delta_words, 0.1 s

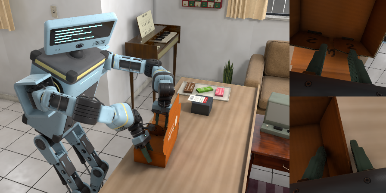R 14 894 1065, 43 80 -41, -32 -28 -90, 45. L 74 854 1291, -9 100 2, -94 -10 32, 39. Base. Camera 935, -1 47 88, 100 2 0

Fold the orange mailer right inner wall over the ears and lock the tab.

R near 3 tipaway 0 close 6 L down 8 away 1 tipaway 0 open 1 B500500500
